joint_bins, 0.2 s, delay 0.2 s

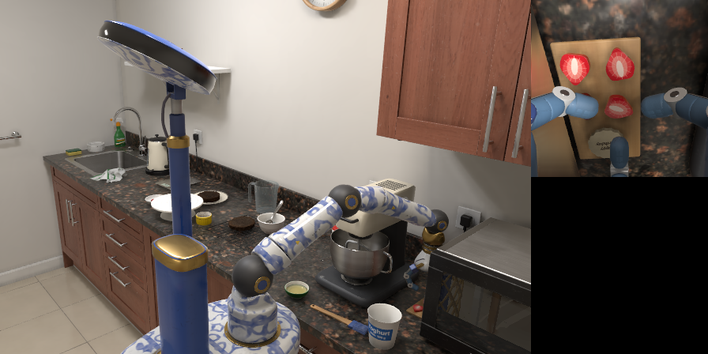R joints 12 55 -20 61 17 68 -87, 619 -217 61, -1 1 -100, 55 83 0, 42, tips 0 -29 133, 25 15 133, -25 14 133. Torso joints 577. Base. Camera -652 -835 871, 64 71 -31, 74 -67 1

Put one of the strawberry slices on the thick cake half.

129 134 129 122 128 129 128 66 128 130 127 126 127 127 130 127 127 128 128 128 128
